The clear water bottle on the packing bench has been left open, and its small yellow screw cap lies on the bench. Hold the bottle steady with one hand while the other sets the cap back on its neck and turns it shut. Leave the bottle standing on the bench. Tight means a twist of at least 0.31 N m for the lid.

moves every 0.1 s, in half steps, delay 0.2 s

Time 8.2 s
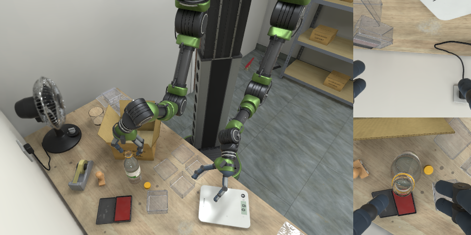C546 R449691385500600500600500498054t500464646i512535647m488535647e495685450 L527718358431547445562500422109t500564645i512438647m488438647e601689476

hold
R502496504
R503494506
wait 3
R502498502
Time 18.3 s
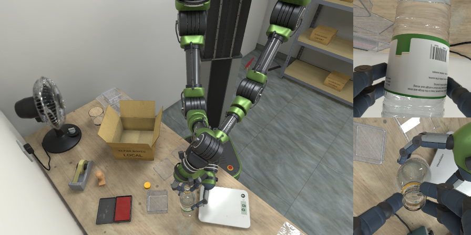C546 R506697347503600501595497532017t500483645i512517646m488517646e518675432 L508725348431547445562500422057t500542645i512466647m488468647e585673459

hold
hold
R502498504t500516494i500485494m500487495
R502500502t500507498i500493498m500494498
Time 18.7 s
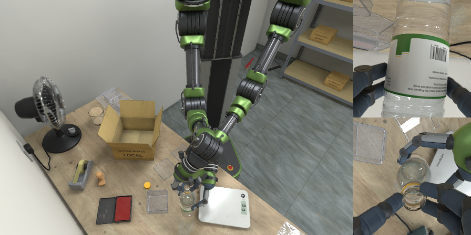C546 R506697347503600501595497532017t500483645i512517646m488516646e518675432 L508725348431547445562500422057t500542645i512466647m488468647e585673459

R502502502t500499500i500501500m500501500
Rt500498500i500502500m500502500
Rt500497500i500503500m500503500
Rt500497500i500503500m500503500
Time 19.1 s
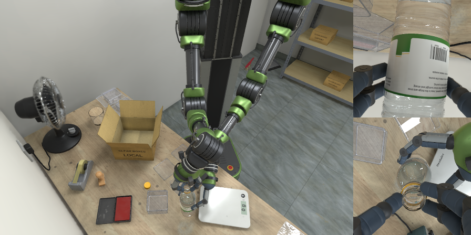C546 R506697347503600501595497532020t500481645i512518646m488518646e518675432 L508725348431547445562500422057t500542645i512466647m488468647e585673459

Rt500490500i500510500m500510500
Rt500486500i500516500m500514500
Ri500512500
Ri500506500
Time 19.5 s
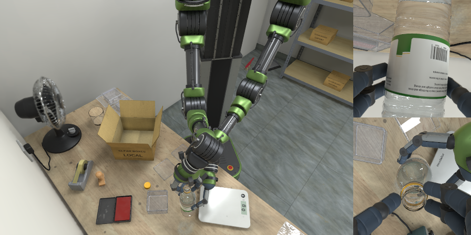C546 R506698347503600501595497532029t500477645i512523646m488522646e518675432 L508725348431547445562500422057t500541645i512467647m488468647e585673459

hold
hold
hold
hold
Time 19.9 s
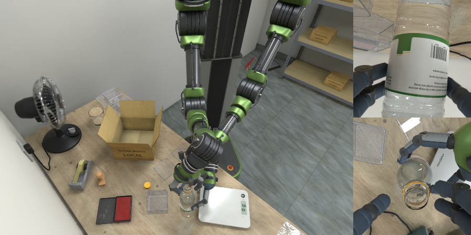C546 R506698347503600501595497532051t500465645i512534646m488534646e518675432 L508725348431547445562500422057t500541645i512467647m488468647e585673459

hold
R502496504
R502492504
R502486504
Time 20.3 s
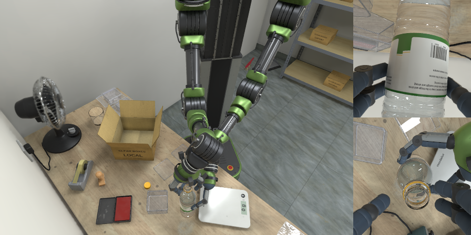C546 R506698347503600501595497532051t500465645i512534646m488534646e518675432 L508725348431547445562500422057t500541645i512467647m488468647e585673459

R502478504
R497468508496502500500
R488458513492504501500
R469448527486508502500
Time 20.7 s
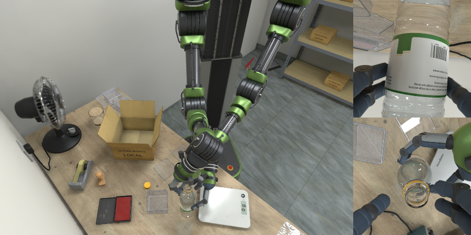C546 R506696347503600501595497532051t500465645i512534646m488534646e518675432 L508725348431547445562500422057t500541645i512467647m488468647e585673459

R447444542481512504500
R423456558481516504500
R408480566483518504500
R401512571487518505500
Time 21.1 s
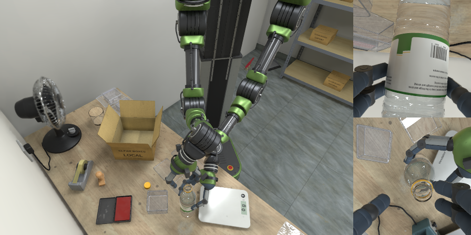C546 R501688351502600493596501528051t500465645i512534646m488534646e515678435 L508725348431547445562500422057t500541645i512467647m488468647e585673459

R399538569491518505500
R406560566498516504500
R411576560502516502500
R419588555508516501500
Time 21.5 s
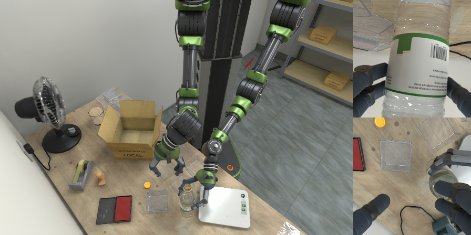C546 R484690361498599486598504518051t500465645i512534646m488534646e509684445 L508725348431547445562500422057t500541645i512467647m488468647e585673459

R426598548512516499500
R437606543514514498500
R444612536516514498500
R456614531517514496500
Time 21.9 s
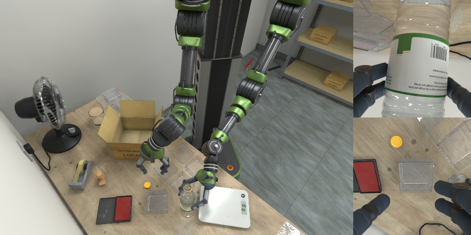C546 R471705369497599490600503509051t500465645i512534646m488534646e506689453 L508725348431547445562500422057t500541645i512467647m488468647e585673459

R467610526515512496500
R477600526509510495500
R487586523505508494500
R494568521500508496500
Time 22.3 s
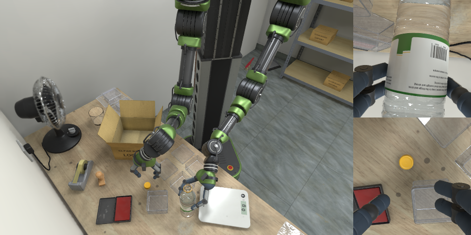C546 R464723374500600499600500502051t500465645i512534646m488534646e504690456 L508725348431547445562500422057t500541645i512467647m488468647e585673459

R496550518498506496500
R498532514
R501516508
hold
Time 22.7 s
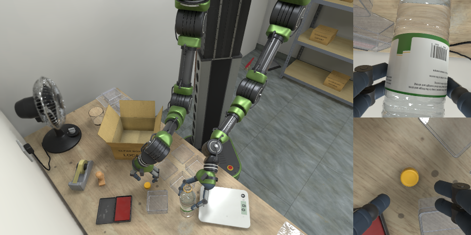C546 R462735377502600500600498498051t500465645i512534646m488534646e504691459 L508725348431547445562500422057t500541645i512467647m488468647e585673459

hold
hold
R498508502t500501500i500499500m500499500
R496522504t500502500i500498500
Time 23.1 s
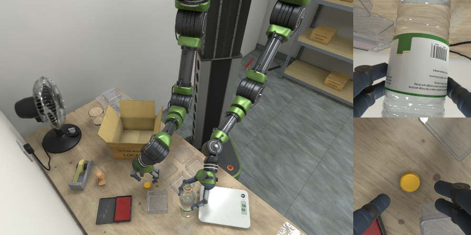C546 R462736377503600500600497498051t500465645i512534646m488534646e504691459 L508725348431547445562500422057t500541645i512467647m488468647e585673459

R494534503t500509498i500493499m500493499
R494542503t500502500i500499500m500499500
R496544502t500509498i500493499m500493499
R498542502t500498501i500500501m500500501
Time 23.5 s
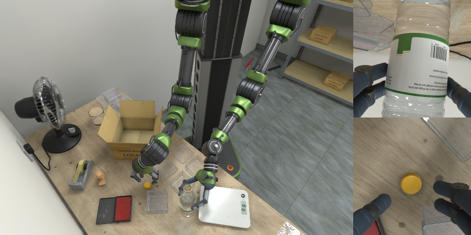C546 R461740377503600500600497498043t500470644i512530646m488530646e504691459 L508725348431547445562500422057t500541645i512467647m488468647e585673459

R500536502
R502530502
R502522504i500501500
R502516502
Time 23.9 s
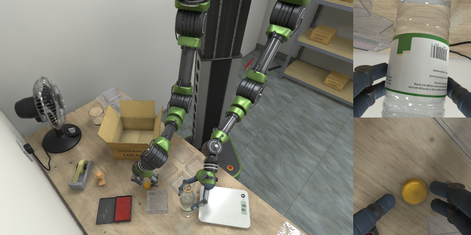C546 R461747377503600500600497498043t500470645i512529647m488530647e503691459 L508725348431547445562500422057t500541645i512467647m488468647e585673459

hold
hold
hold
hold
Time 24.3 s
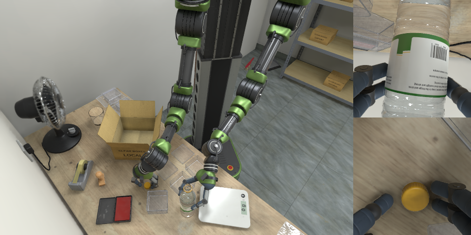C546 R461750377503600500600497498044t500469645i512530647m488530647e504691459 L508725348431547445562500422057t500541645i512467647m488468647e585673459

R502498502t500504500i500496500m500496500
R502494502i500495500m500495500
Rt500504500i500495500m500495500
Rt500504500i500495500m500495500
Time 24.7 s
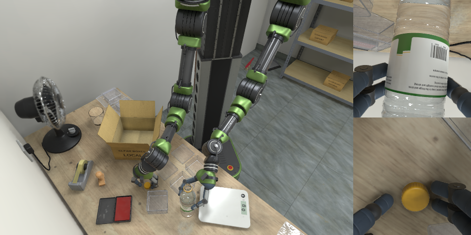C546 R460750377502600500600498498041t500470645i512528647m488528647e504691459 L508725348431547445562500422057t500541645i512467647m488468647e585673459

Rt500504500i500495500m500495500
Rt500504500i500495500m500495500
Rt500504500i500495500m500495500
Rt500499500i500498500m500495500
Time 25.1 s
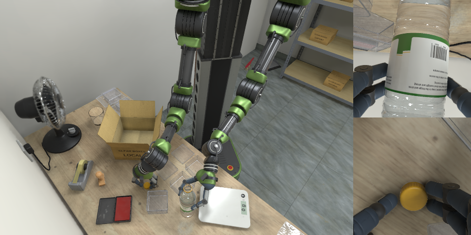C546 R461749377503600500600497498031t500475645i512523647m488523647e504691459 L508725348431547445562500422057t500541645i512467647m488468647e585673459

Rt500506498i500495498m500495498
Rt500513496i500491497m500491497
Rt500514495i500491497m500492497
hold
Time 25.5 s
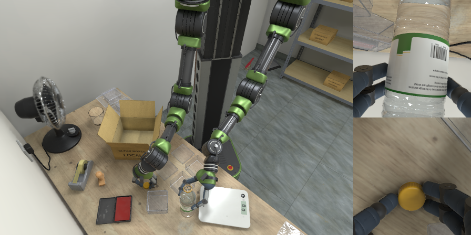C546 R461749377503600500600497498026t500476645i512520646m488519647e503691459 L508725348431547445562500422057t500541645i512467647m488468647e585673459

R504490502500498502500t500514495i500489496m500490496
R504478500502490502500i500488496m500488496
R507458495504480504500t500514495
R509436489506470505500i500487496
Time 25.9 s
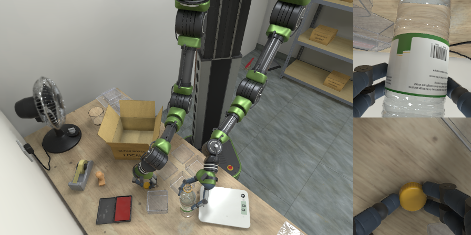C546 R461749377503600500600497498025t500478644i512520646m488520646e504691459 L508725348431547445562500422057t500541645i512467647m488468647e585673459

R514418482503462506500t500515495
R521404474501456506500m500487496
R527394471497454508500t500516495
R531388471493454507500i500486495
